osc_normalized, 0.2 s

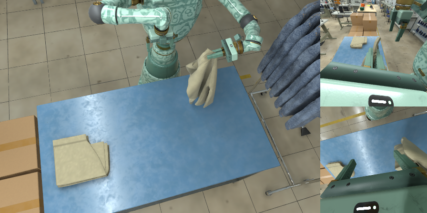R 377 -167 478, 0 0 -100, 0 100 0, 110. L 522 37 533, -9 -95 -29, -97 15 -18, 6. Base. Camera 1141 -436 1497, -39 16 -91, 27 96 6

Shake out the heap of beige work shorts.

[0.000, 0.000, 0.000, 0.000, 0.000, 0.000, -1.00, 0.001, 0.005, 0.004, -0.061, 0.082, 0.095, 0.91, 0.000, 0.000, 0.000]
